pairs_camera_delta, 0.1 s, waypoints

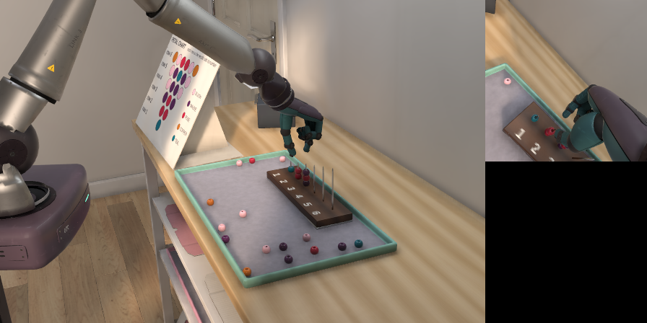R 127 -29 1344, 5 92 38, 84 -25 48, 11, tips 15 28 124, 15 66 125, 6 43 72, -10 41 66, -21 40 59. Camera 598, -5 -92 -39

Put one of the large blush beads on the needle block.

position x=-5 y=-7 z=+22 rotation rx=-0.3 ry=-6.7 rz=-2.7 grip=+1 thumb thumb_x=+0 thumb_y=+0 thumb_z=+0 index index_x=+1 index_y=+0 index_z=+0 middle middle_x=+0 middle_y=+0 middle_z=+1 ring ring_x=+0 ring_y=+0 ring_z=-1 little little_x=+0 little_y=-1 little_z=+1
